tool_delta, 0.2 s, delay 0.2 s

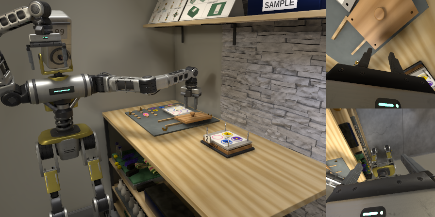R -457 120 1034, 0 100 0, -89 0 -46, 110. L 146 444 1456, -1 100 8, 88 5 -48, 48. Base. Camera 571, -1 29 96, 100 4 0

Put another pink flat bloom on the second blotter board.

R500500500 L592412522506511479500
